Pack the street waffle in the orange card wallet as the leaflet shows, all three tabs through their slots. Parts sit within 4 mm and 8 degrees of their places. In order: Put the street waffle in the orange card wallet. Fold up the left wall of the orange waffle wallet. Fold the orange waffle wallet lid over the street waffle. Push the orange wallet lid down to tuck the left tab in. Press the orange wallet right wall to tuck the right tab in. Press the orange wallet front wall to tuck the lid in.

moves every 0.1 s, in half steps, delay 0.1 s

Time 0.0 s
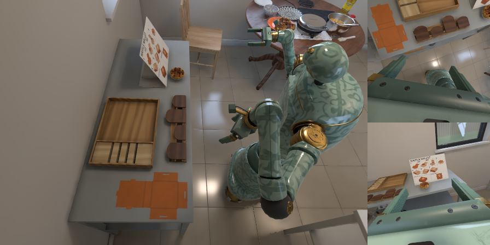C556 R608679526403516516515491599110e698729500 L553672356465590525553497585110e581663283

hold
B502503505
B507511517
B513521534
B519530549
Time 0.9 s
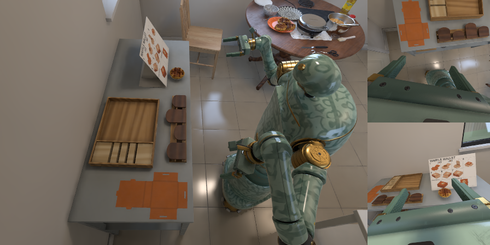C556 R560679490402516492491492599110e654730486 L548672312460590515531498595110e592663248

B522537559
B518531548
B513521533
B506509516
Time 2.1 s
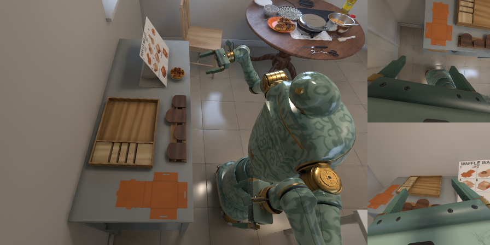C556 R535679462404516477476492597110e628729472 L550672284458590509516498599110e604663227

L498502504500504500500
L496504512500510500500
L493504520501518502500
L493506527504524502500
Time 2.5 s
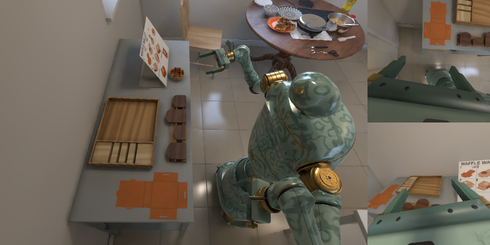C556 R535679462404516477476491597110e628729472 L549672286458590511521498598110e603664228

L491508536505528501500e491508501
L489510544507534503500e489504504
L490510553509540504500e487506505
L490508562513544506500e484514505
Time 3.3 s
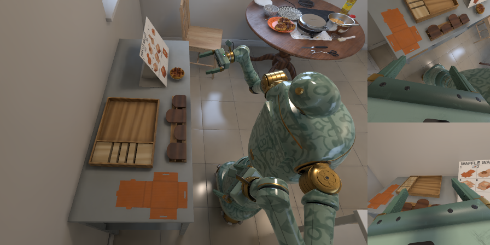C556 R535679462404516477476491597110e628730472 L546676310469582549571486569110e596668230

L506482595542548515500e478528511
L508472595549544515500e482532509
L507460594556540515500e479536512
L502446585563532516500e480540514
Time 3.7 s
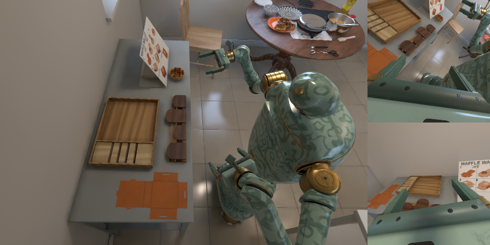C556 R535679462404516477476491597110e628730472 L548671330484559579591478535110e591673232

L496434575567522514500e482542513
L485428560570512512500e483544515
L469426542572500508500e485548518
L450428525573488505500e486552520
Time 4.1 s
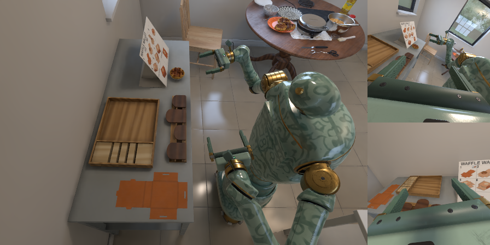C556 R535679462404516477476492597110e628729472 L546658345494514599597476510110e587681236

L431436506569476498500e487552522
L413456487563464492500e491554524
L397480473556454485500e495560526
L390510468547450477500
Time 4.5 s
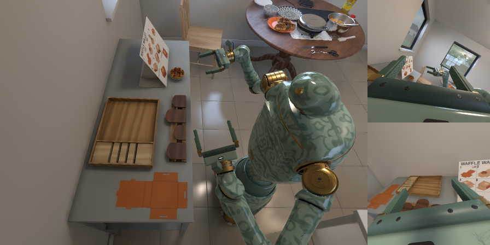C556 R535679462404516477476491597110e628730472 L530646345474469591593468516110e584692240

L393540473535448469500e492554533
L406568487523450465500e488550538
L424594509510456462500e484548543
L447604527500462461500e480546549
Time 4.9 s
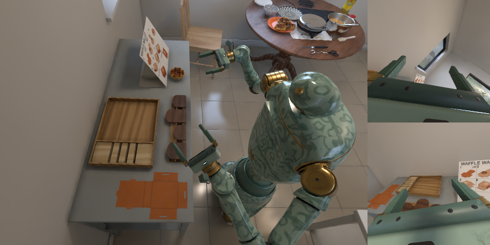C556 R535679462404516477476491597110e628729472 L507659342433463565570440539110e581705249

L466614541491466459500e479542555
L487622548482472459500e481538554
L502624550475478459500e484536554
L517620548469484460500e485534553
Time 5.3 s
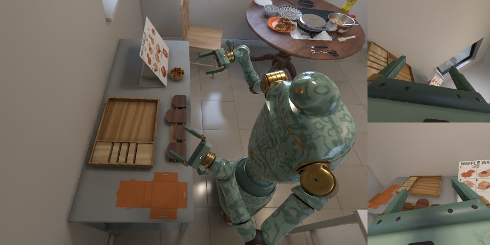C556 R535679462404516477476492597110e628729472 L503680350416488552545430556110e578712258

L532616549464488463500e487530552
L544610546460494468500e490528550
L551600542459498471500e493526551
L557588536458502474500e494524548
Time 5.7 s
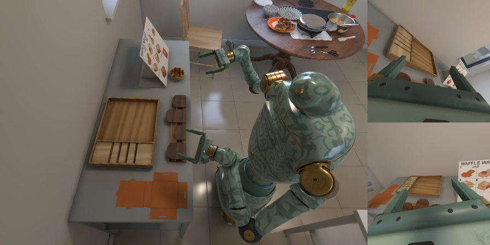C556 R535679462404516477476491597110e628729472 L510704360413522545524440576110e576719269

L559576532458506476500e496520547
L559566528458508481500e498518543
L556554523461510486500e500516539
L554544519465512488500
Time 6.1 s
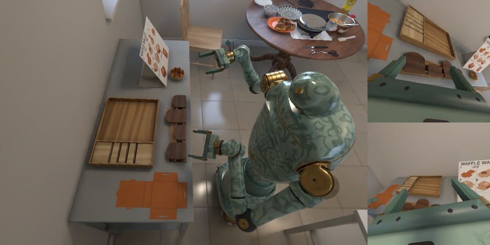C556 R535679462404516477476491597110e628729472 L524721367421549537521465591110e575724281

L549536515468512489500
L540528513473512493500
L535520512476512496500
L531516509479510496500
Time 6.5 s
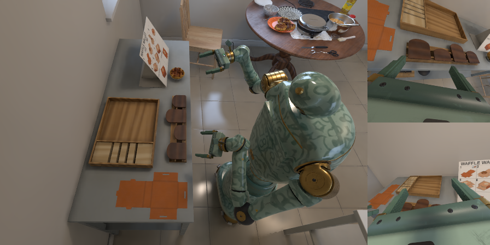C556 R535679462404516477476492597110e628729472 L532727370426559532527482595110e575726286

L525512506484508496500
L516508504489506497500
L510504501493504500500
L505500501
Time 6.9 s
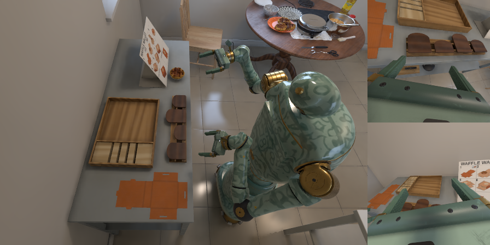C556 R535679462404516477476492597110e628729472 L537730371429564529532492594110e575727289

hold
hold
R499502503
R491518520500502496500
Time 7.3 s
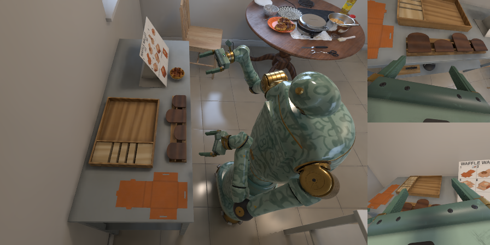C556 R535679462404516477476491597110e628729472 L537730371429564529532493594110e575727290

R483538541498506489500
R474558562498510485500
R469568572499510482500
R466574576500510481500
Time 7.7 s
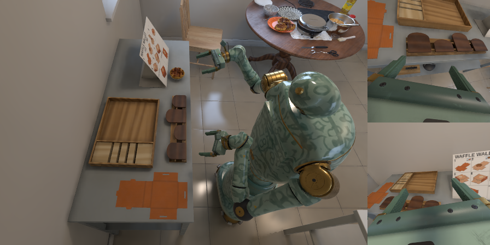C556 R530688472405523481480495598110e630729472 L537730371429564529532493594110e575727290

R467572578500512481500
R467574581500512481500
R466574579500512481500
R466574579499512479500e478486518
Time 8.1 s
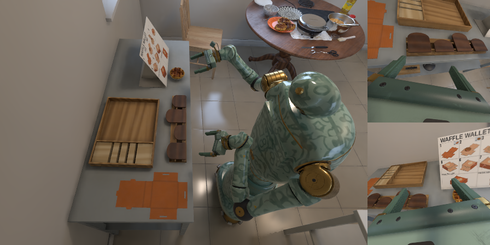C556 R523704489407536488486497599110e630726475 L537730371429564529532493594110e575727290

R467574581499514479500
R468572580500514481500
R467570578500512481500
R467570578499512482500
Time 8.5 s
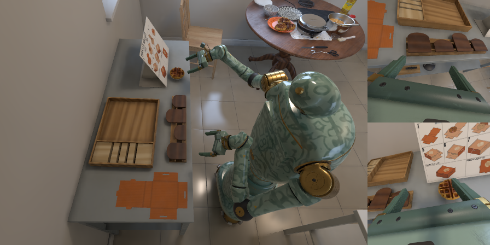C556 R516720506413549496495499600110e625723479 L537730371429564529532493594110e575727290

R470568574499512482500
R476554561501510486500
R485538544501508490500
R493518523501504495500
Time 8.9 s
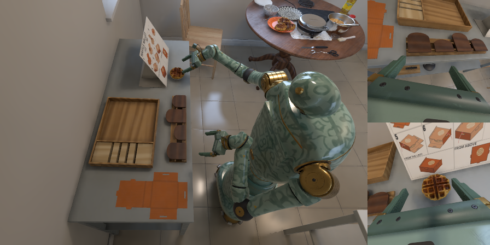C556 R510734521419559501502500600110e615718484 L537730371429564529532493594110e575727290

R498504508501502497500
hold
hold
hold
hold
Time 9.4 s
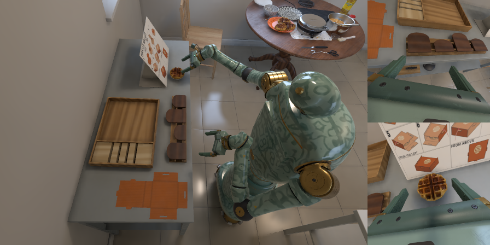C556 R510735522420560502503500600110e614717485 L537730371429564529532493594110e575727290

R493520500500502500500
R483540503500504500500e481520484
R477552504500504500500
R473554505
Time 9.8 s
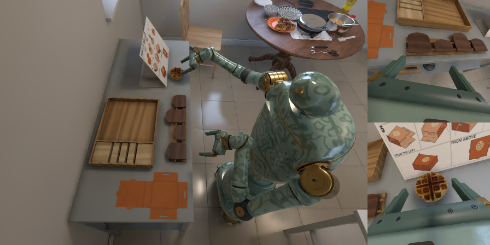C556 R508741522420560503505500600110e613719483 L537730371429564529532493594110e575727290

R474542504501502502500
R475528501
R477522500
R479516501
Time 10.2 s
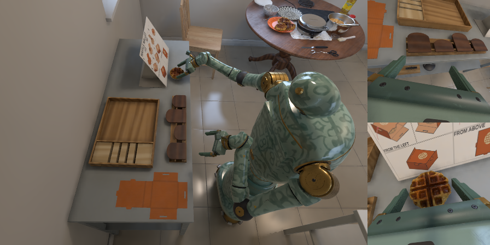C556 R501750523420560504506500600110e605721480 L537730371429564529532493594110e575727290

R489510502
hold
L500500500
R501504502503502498497
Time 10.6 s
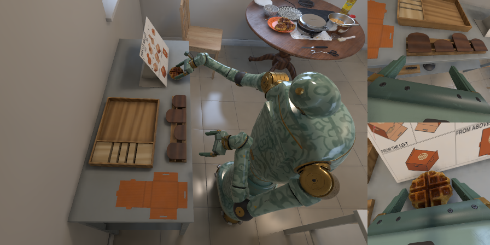C556 R500751523420559504505501600110e603721480 L537730371429564529532493594110e575727290

R500504500503502498496
hold
hold
R501504502502500499497
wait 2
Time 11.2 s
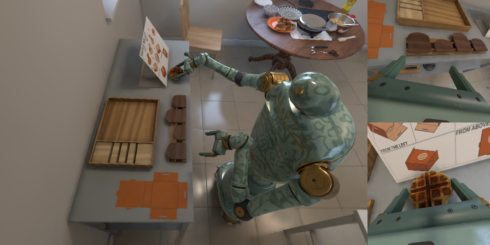C556 R500751523420560505506500600107e603721480 L537730371429564529532493594110e575727290

hold
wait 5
R501500502502500499504
hold
R502500499
